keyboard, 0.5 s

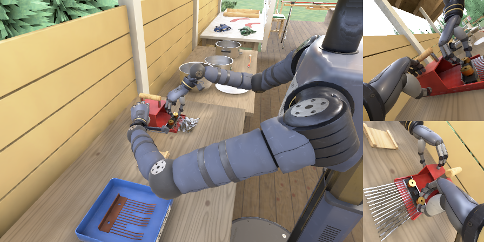R -30 587 908, -2 100 -1, -96 -2 -28, 21, tips 15 28 125, 24 64 125, 6 64 125, -10 41 66, -22 39 59. L -160 561 843, -5 69 72, 4 72 -69, 48, tips 15 -15 124, 21 -78 125, 4 -78 125, -13 -79 122, -28 -81 110. Base. Camera 628, 0 57 82, 100 0 0

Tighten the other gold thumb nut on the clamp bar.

R> e18 x17 thumb 1 8 -2 index -1 -5 -2 middle -1 -5 -1 ring 0 0 -5 little 1 1 -3 L> x15 index -1 1 1
